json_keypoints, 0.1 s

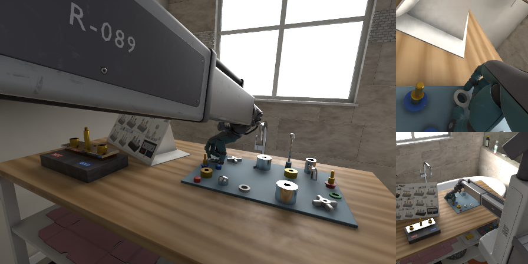R 779 159 5, -16 8 -98, 47 89 0, 15, tips 17 25 104, 17 73 105, 7 36 87, -8 32 78, -18 32 70. Base. Camera 172 -153 273, 83 52 -22, 54 -84 3
{"arm": {"points": [798.2, 148.9, 122.6, 771.1, 143.7, 4.6, 787.2, 174.3, 4.6], "thumb": [17.0, 24.7, 104.1], "index": [16.9, 72.6, 105.1], "middle": [6.6, 35.8, 86.7], "ring": [-8.4, 31.7, 78.4], "little": [-18.2, 32.4, 70.2]}, "base": [0.0, 0.0, 0.000]}

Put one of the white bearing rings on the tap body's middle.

{"arm": {"points": [798.5, 148.4, 121.5, 772.3, 145.1, 3.5, 786.3, 171.8, 3.5], "thumb": [17.0, 26.9, 104.3], "index": [17.9, 67.6, 105.1], "middle": [6.6, 35.8, 86.3], "ring": [-8.4, 31.6, 77.8], "little": [-17.9, 32.6, 70.5]}, "base": [-0.2, -0.1, 0.000]}
